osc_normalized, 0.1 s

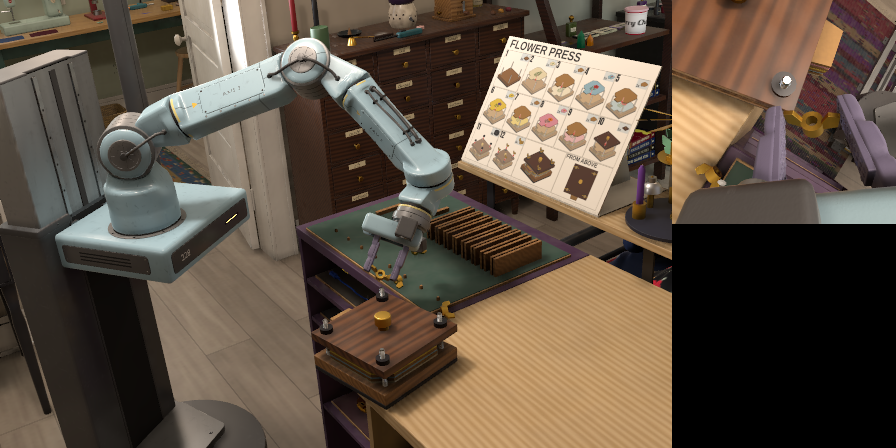R 654 -78 108, -15 -70 -69, -95 -10 31, 37. Base. Camera 1143 -1207 788, -42 80 -42, 90 42 -10

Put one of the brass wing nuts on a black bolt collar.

[0.005, -0.037, 0.013, -0.100, -0.042, -0.012, 0.22, 0.000, 0.000, 0.000]
